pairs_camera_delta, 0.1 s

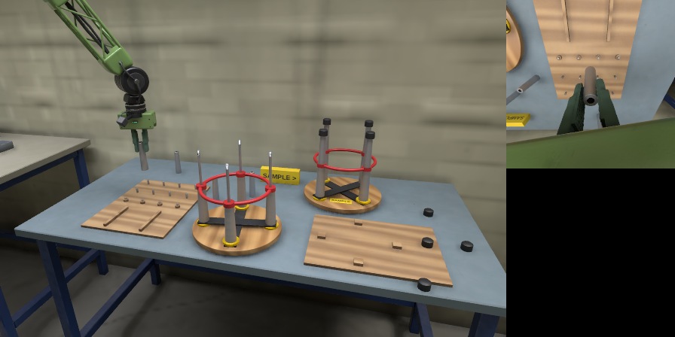R -379 -56 1197, 2 93 38, -100 1 3, 20. Base. Camera 584, -2 -93 -37

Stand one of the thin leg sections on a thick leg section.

position x=+39 y=-16 z=-40 rotation rx=-0.1 ry=+0.0 rz=-0.1 grip=-19 | base forward=+0 left=+0 turn_left=+0.0
